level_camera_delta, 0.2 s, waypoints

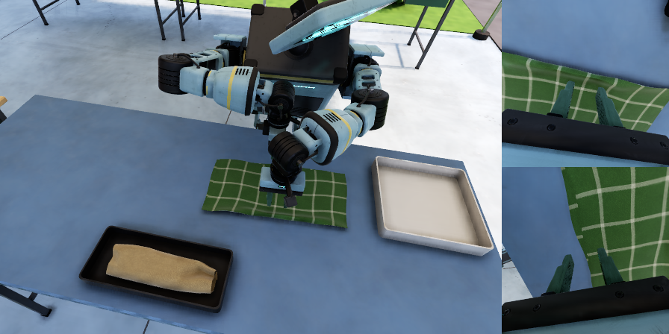R 99 669 642, 0 100 -1, -13 -1 -99, 40. L 95 668 440, -1 100 1, -99 -1 12, 36. Base. Camera 750, 2 76 65, 100 -3 0

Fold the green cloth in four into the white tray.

R501537497496500501511 L498538504500500500499 B500500500
